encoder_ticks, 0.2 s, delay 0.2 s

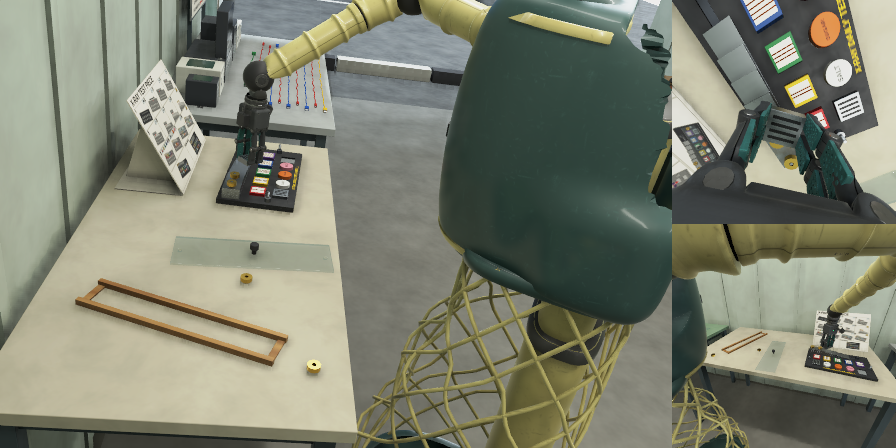R joints 99 37 50 88 -78 -54 -27, 817 -235 111, 2 5 -100, -95 32 0, 43. Torso joints 844. Base. Camera -65 1193 835, 33 -81 -48, -89 -44 13
3180,2466,2621,3049,1160,1437,1743,43,844,0,0,2048

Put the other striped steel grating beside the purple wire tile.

3196,2547,2592,3031,1191,1439,1856,32,844,0,0,2048
